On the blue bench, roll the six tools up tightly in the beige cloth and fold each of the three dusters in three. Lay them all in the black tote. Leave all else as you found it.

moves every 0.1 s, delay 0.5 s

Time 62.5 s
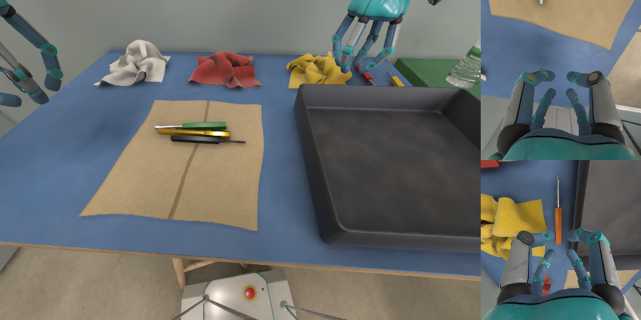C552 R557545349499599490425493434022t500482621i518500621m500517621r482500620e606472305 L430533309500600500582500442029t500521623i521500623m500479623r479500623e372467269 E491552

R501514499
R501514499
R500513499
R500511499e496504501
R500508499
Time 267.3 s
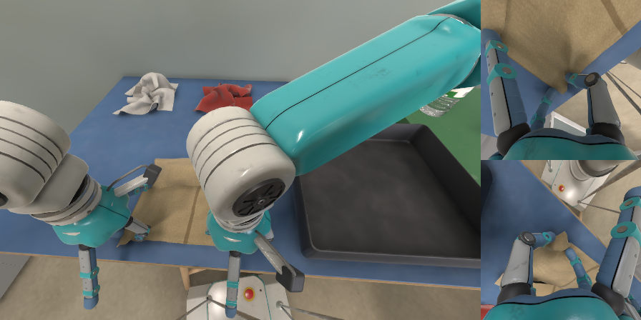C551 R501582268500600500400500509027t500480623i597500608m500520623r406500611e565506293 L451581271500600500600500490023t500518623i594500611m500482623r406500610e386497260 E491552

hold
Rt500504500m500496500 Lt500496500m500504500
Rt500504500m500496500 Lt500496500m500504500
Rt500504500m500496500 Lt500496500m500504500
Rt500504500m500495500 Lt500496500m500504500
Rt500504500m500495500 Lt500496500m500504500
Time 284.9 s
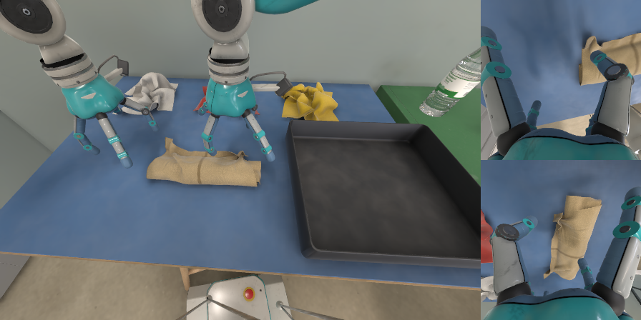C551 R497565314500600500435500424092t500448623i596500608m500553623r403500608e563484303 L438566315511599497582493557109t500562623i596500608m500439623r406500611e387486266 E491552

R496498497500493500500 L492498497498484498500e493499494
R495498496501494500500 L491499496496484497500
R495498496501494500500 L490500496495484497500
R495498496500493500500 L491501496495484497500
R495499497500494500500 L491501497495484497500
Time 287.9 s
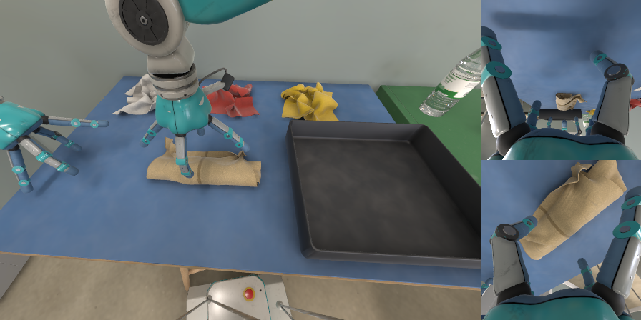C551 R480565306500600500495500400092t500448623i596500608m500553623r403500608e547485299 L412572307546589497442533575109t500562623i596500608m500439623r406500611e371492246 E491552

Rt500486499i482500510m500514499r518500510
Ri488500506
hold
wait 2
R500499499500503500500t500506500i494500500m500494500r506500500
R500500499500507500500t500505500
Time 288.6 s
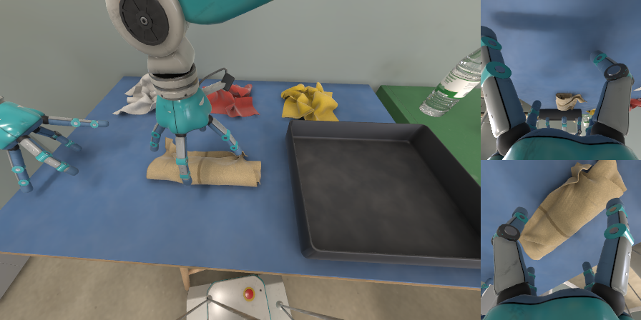C551 R480565306500600500495500400126t500428623i575500622m500572623r425500622e547485299 L412572307546589497442533575109t500562623i596500608m500439623r406500611e371492246 E491552

R500502499500511500500t500505500i495500500r505500500
R500503499500514500500t500503501i494500502m500494502r506500502
R500503499500516500500t500501500i499500500m500499500r501500500
R499503499500516500500t500503501i493500502m500493502r507500502
R499503499500516500500t500508502i486500502m500486502r514500502e498501499
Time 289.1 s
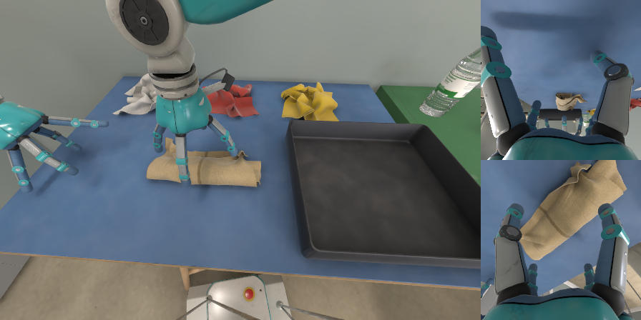C551 R480565306500600500491500400126t500430623i570500623m500569623r430500623e547486299 L412572307546589497442533575109t500562623i596500608m500439623r406500611e371492246 E491552

R500503498500516500500t500499499i503500499m500503499r498500499
R500503499500515500500
R500503499500515500500i509500498
R500503499500516500500
R500503499500516499500
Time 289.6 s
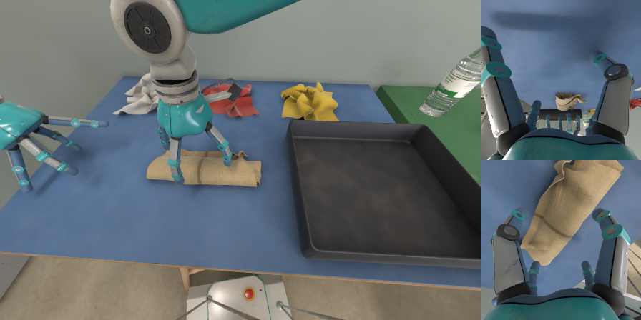C551 R480568306500600500461500408110t500437625i560500625m500560625r440500625e546487298 L412572307546589497442533575109t500562623i596500608m500439623r406500611e371492246 E491552

R500504499500515499500
R499506499500513500500
R500509499500508500500
R500512499
R500511499
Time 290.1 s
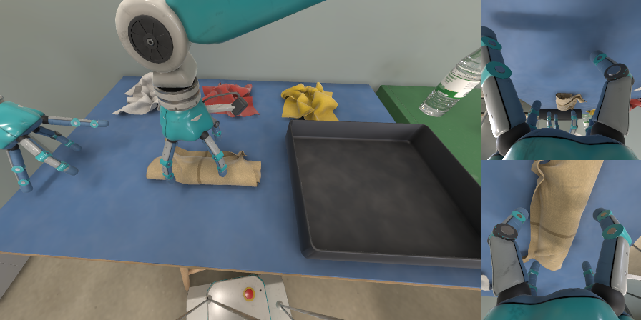C551 R480570306499600500438499422119t500434623i566500623m500566623r434500623e546490297 L412572307546589497442533575109t500562623i596500608m500439623r406500611e371492246 E491552

R500508499
R500504500
hold
hold
R500499499
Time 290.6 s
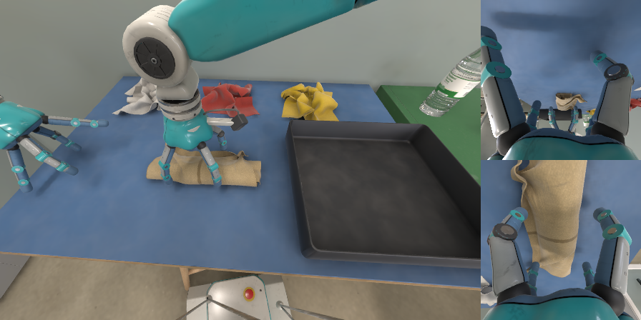C551 R480575305500600499426500433120t500433623i566500623m500567623r434500623e545494295 L412572307546589497442533575109t500562623i596500608m500439623r406500611e371492246 E491552

R500501499
R500503499
R500504499
R500504500
R500503500
R501502499
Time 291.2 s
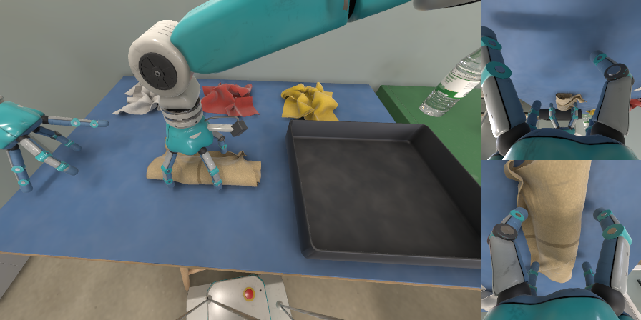C551 R480578306500600499426500432120t500433623i566500623m500567623r434500623e544495294 L412572307546589497442533575109t500562623i596500608m500439623r406500611e371492246 E491552

R501502499
hold
hold
hold
Rt500510500i492500500m500492500r509500500
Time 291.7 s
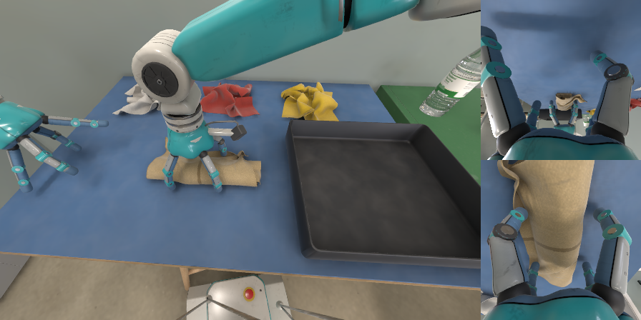C551 R479580306500600500426500432120t500433623i566500623m500567623r434500623e543496293 L412572307546589497442533575109t500562623i596500608m500439623r406500611e371492246 E491552

Rt500513500i489500500m500488500r512500500
Rt500512500i489500500m500488500r512500500
Rt500507500i489500500m500488500r512500500
Rt500504500i489500500m500488500r512500500
Rt500504500i489500500m500488500r512500500
Rt500505500i489500500m500488500r512500500
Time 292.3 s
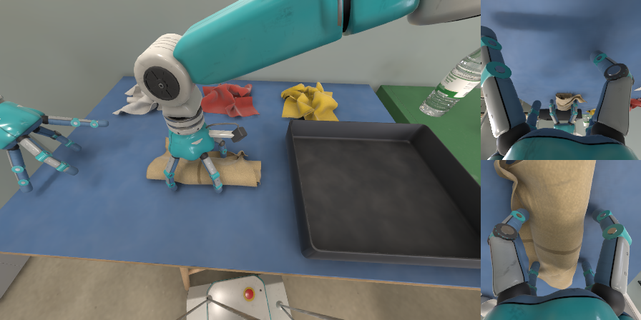C551 R480581306500600500426500432106t500441623i560500623m500560623r441500623e543496293 L412572307546589497442533575109t500562623i596500608m500439623r406500611e371492246 E491552

Rt500507500i488500500m500488500r512500500
Rt500510500m500488500r512500500
Rt500504500i494500499m500494499r506500499
Rt500511500i485500498m500483497r516500497
Rt500518498i475500494m500474493r526500493
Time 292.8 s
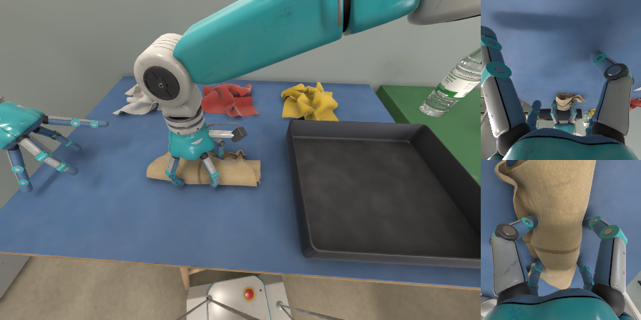C551 R480581306500600500426500432084t500448623i547500623m500546623r455500623e543496293 L412572307546589497442533575109t500562623i596500608m500439623r406500611e371492246 E491552

Rt500520498i474500494m500472493r527500493
Rt500520497i476500494m500474493r525500493
Rt500517496i482500494m500480494r519500494
Rt500516497i482500495m500482495r517500495
Rt500514496i483500494m500484495r515500495
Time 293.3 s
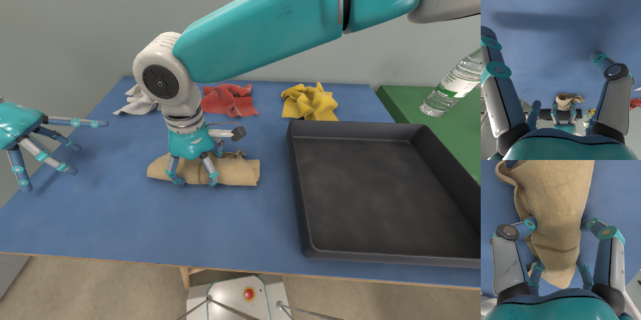C551 R479580306500600500426500432075t500452623i540500623m500540623r461500623e543496293 L412572307546589497442533575109t500562623i596500608m500439623r406500611e371492246 E491552

Rt500511497i484500495m500485495r515500495
Rm500485495r516500494
R501502499500500500500i484500494m500484495r516500494
Rt500509497i483500493m500484494r517500493
hold
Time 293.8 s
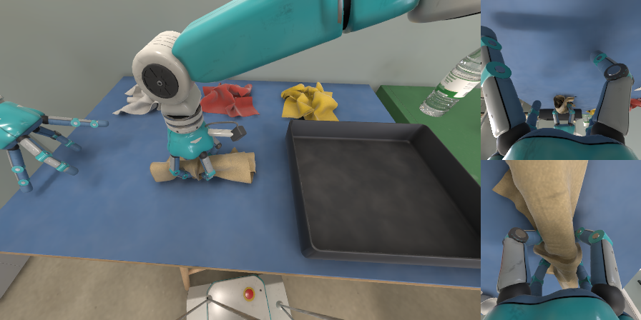C551 R479580306500600500426500432033t500474620i521500619m500519618r481500619e543496293 L412572307546589497442533575109t500562623i596500608m500439623r406500611e371492246 E491552

Rt500508498i484500494m500485494r515500494
Rt500507498i486500494m500487495r514500495
Rt500506499i487500495m500488496r513500496
Rt500503500i491500497m500492498r509500498
R502502499t500502500i494500498m500495499r506500499
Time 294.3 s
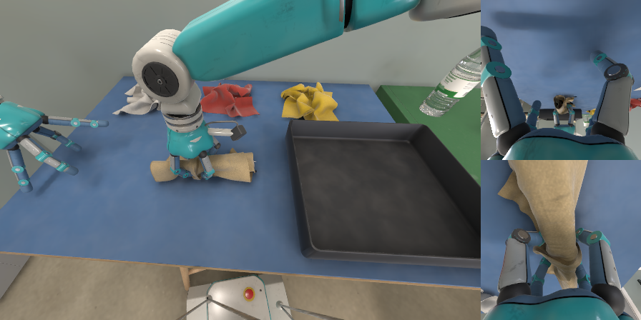C551 R479580306499600500426499432029t500476620i521500621m500518620r482500620e544496294 L412572307546589497442533575109t500562623i596500608m500439623r406500611e371492246 E491552

R502500498t500501500i495500499m500497499r505500499
R502497497t500500501i497500500m500498500r504500500
R501494497i498500500m500499500r503500500
R500492496t500499500i498500500m500499501r502500500
R500491496t500501500
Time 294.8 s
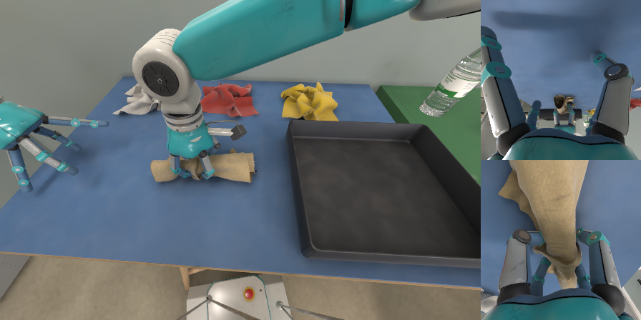C551 R479580306499600500426499432030t500475622i521500621m500518621r481500621e544496294 L412572307546589497442533575109t500562623i596500608m500439623r406500611e371492246 E491552

R500491495t500501500
R500491495t500501500i498500500m500499500
R500491495
R500491495
R500492494r502500500
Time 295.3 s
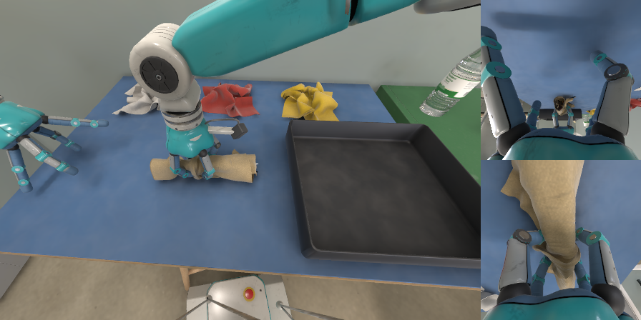C551 R480577304500600500426499432034t500473623i523500623m500520623r480500623e545495295 L412572307546589497442533575109t500562623i596500608m500439623r406500611e371492246 E491552

R500493495
R500494496
R500494497
Re498496501
hold
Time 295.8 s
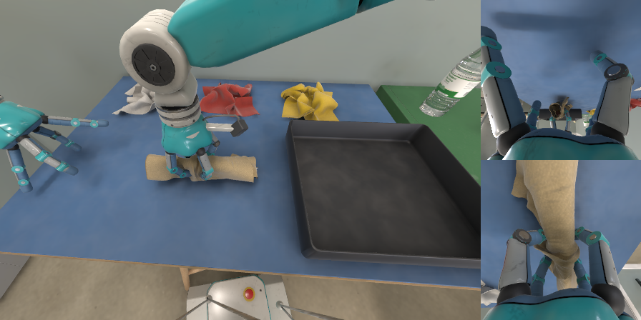C551 R480574302499600500426499432034t500472623i525500624m500520623r480500623e546493296 L412572307546589497442533575109t500562623i596500608m500439623r406500611e371492246 E491552

hold
hold
hold
hold
hold
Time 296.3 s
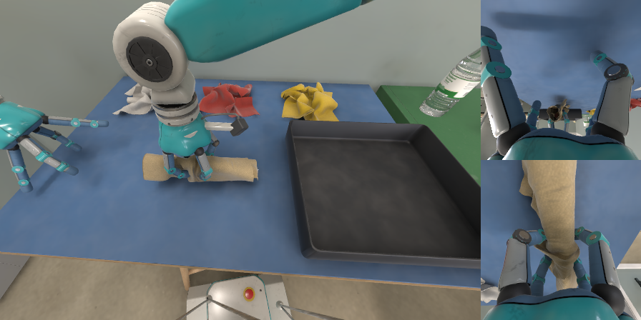C551 R479572301499600499426499432034t500472623i525500624m500520623r480500624e546491296 L412572307546589497442533575109t500562623i596500608m500439623r406500611e371492246 E491552

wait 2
R500497497499500500500
R500496496497500500500
R501496494494500500500
R501495493491500500500
R500494492491500500500
R500495492491500500500
R500495492491500500500
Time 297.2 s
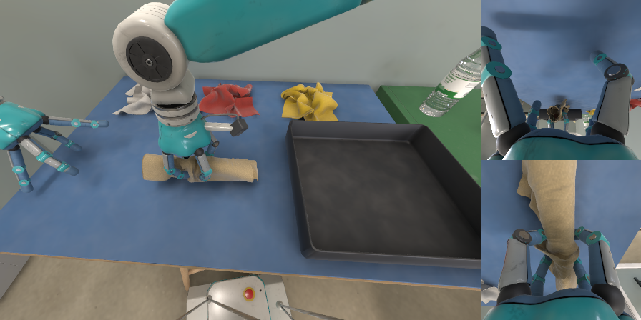C551 R479572300499600497426498432034t500472623i525500624m500520623r480500624e546492296 L412572307546589497442533575109t500562623i596500608m500439623r406500611e371492246 E491552

R500495493491500500500
R500495493491499501500
R500495493491500501500
R500496493491500500500
R500497493491500500500
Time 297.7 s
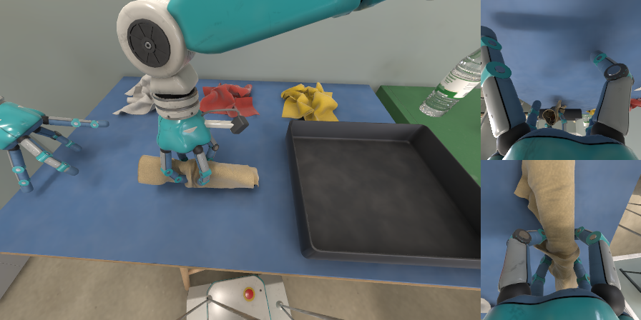C551 R480571296499598480426486434034t500472623i525500624m500520623r480500623e547494296 L412572307546589497442533575109t500562623i596500608m500439623r406500611e371492246 E491552

R500497492491500500500
R500497493491500500500
R500498493491500500500
R500498493491500500500
R500498494492500500500
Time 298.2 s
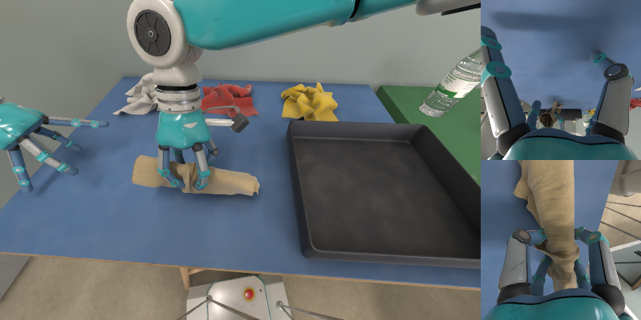C551 R479570292498593464427474437034t500472623i525500624m500519623r480500623e546497294 L412572307546589497442533575109t500562623i596500608m500439623r406500611e371492246 E491552

R500498495493500500500
R500498496495500500500
R500498497496500500500
hold
hold
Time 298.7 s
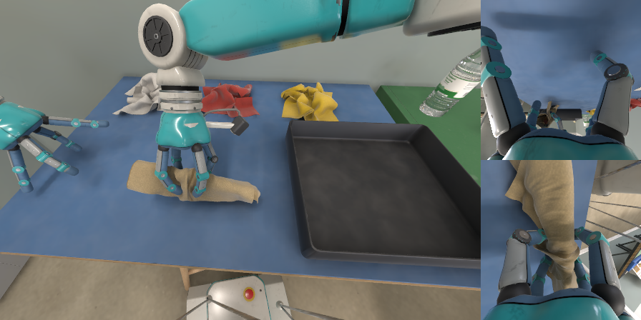C551 R479569288497586449427463443034t500472623i525500624m500519623r480500623e544500292 L412572307546589497442533575109t500562623i596500608m500439623r406500611e371492246 E491552

hold
hold
hold
hold
hold
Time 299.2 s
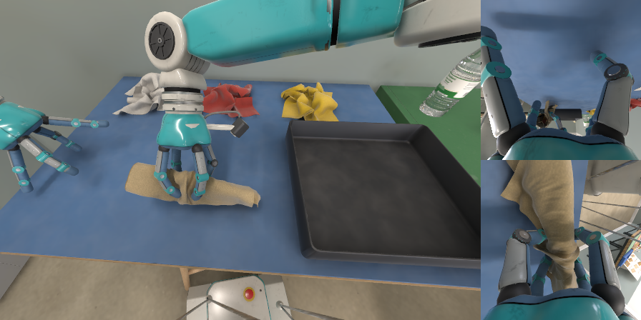C551 R479569287497582443427460445035t500472623i525500624m500519623r480500623e543501290 L412572307546589497442533575109t500562623i596500608m500439623r406500611e371492246 E491552

R500498499
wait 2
R501499501
R501501504
R500502506
R499502508
R500502509
R500502509
R500502508
R500502508501500500500
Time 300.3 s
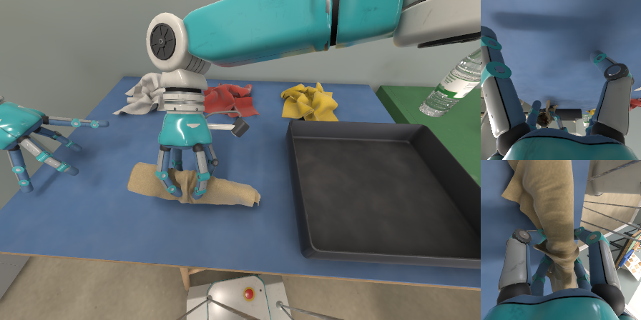C551 R480570288497582443427460445034t500472623i525500624m500519623r480500623e542501290 L412572307546589497442533575109t500562623i596500608m500439623r406500611e371492246 E491552

R500502509
R500501508
R500500505
R500499502501500500500
hold
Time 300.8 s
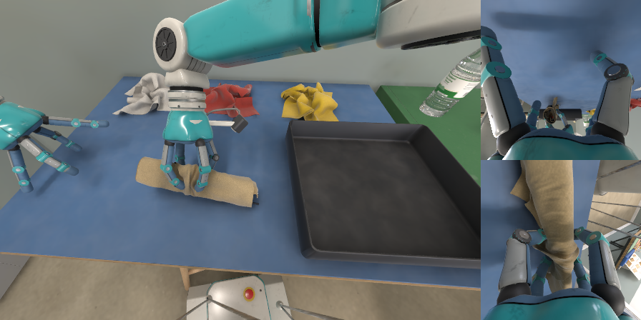C551 R479573294498583444427460445034t500472623i525500624m500519623r480500623e536500287 L412572307546589497442533575109t500562623i596500608m500439623r406500611e371492246 E491552

R501499500
hold
hold
hold
R500498502501500500500
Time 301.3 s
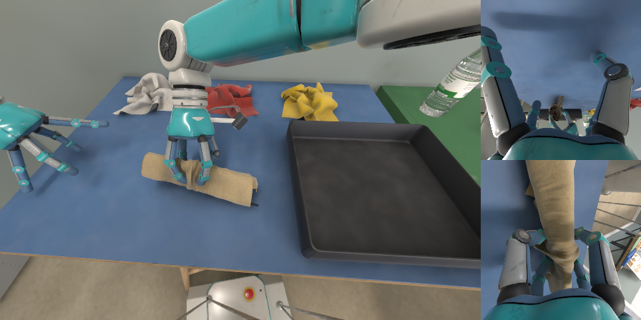C551 R479574297498583445427461444034t500472623i525500624m500519623r480500624e532499286 L412572307546589497442533575109t500562623i596500608m500439623r406500611e371492246 E491552

R500499504503500500500
R500501506505500499500
R501502508506501499500
R500501509506501499500
R500502509506501499500
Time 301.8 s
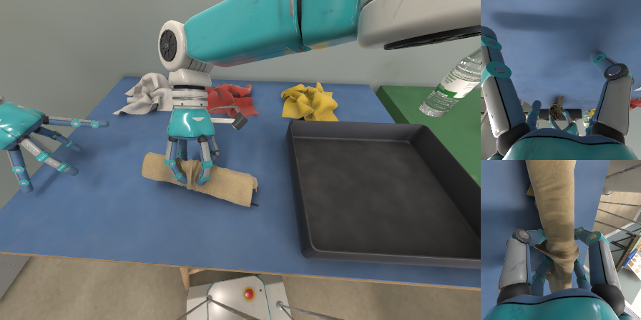C551 R479574298498584445427461444034t500472623i525500624m500519623r480500624e532499285 L412572307546589497442533575109t500562623i596500608m500439623r406500611e371492246 E491552

R499502508507500499500
R500502509507500500500
R501501509506500500500
R501501507506500500500
R500500505505500500500
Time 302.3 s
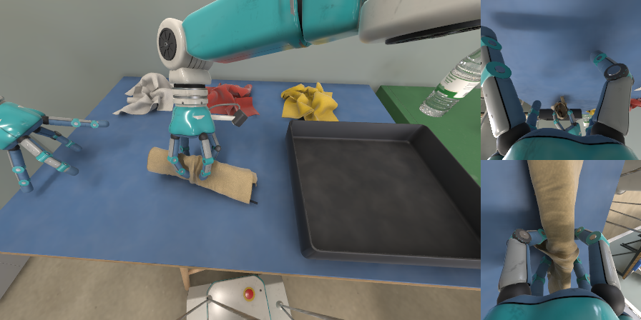C551 R479576303498589455425469441034t500472623i525500624m500519623r480500624e532498286 L412572307546589497442533575109t500562623i596500608m500439623r406500611e371492246 E491552

R500500504503500500500
hold
hold
hold
Rt500498501i501500500m500504501r498500500
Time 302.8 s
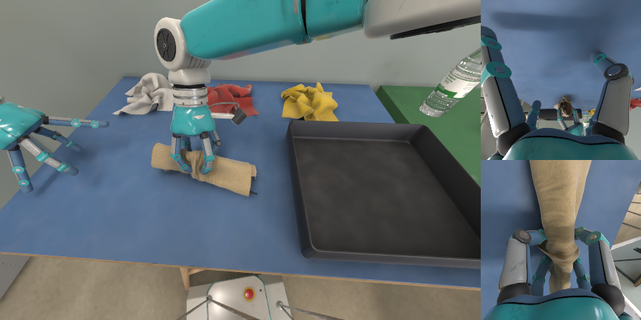C551 R479577307498593464426475438034t500472623i524500624m500519623r480500624e534498287 L412572307546589497442533575109t500562623i596500608m500439623r406500611e371492246 E491552

R500499499501500500500t500482503i518500503m500522504r480500503
Rt500467501i537500501m500542502r459500501
Rt500465499i541500498m500544499r456500499
R501499500501500500500t500475497
Rr483500496
Rr489500496
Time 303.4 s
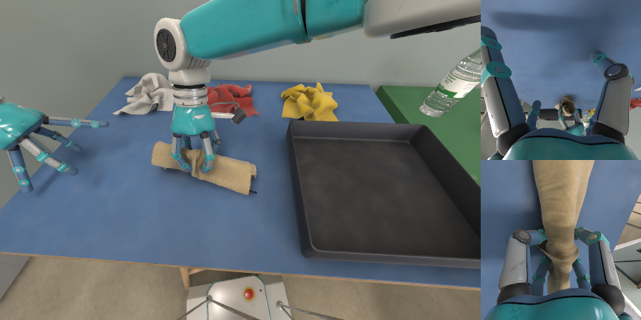C551 R479578308499594466426476438043t500468625i528500625m500524624r475500625e534498287 L412572307546589497442533575109t500562623i596500608m500439623r406500611e371492246 E491552

R500499499r492500497
R500499499501500500500r494500498
Rr499500500
Rr502500501
R500498499501500500500r503500501
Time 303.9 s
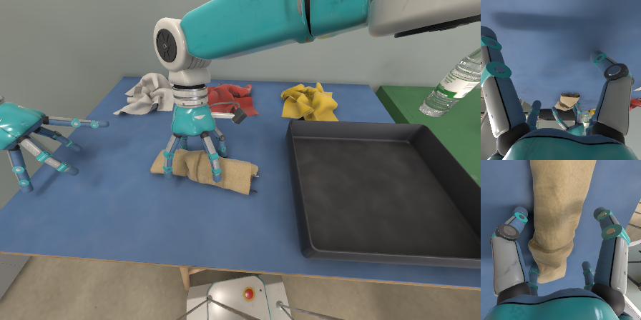C551 R480578308499594467426477437123t500432623i568500623m500567624r433500624e534498288 L412572307546589497442533575109t500562623i596500608m500439623r406500611e371492246 E491552

hold
Re499496502
R501499500501500499500
Rr501500500
R500499500501500500500
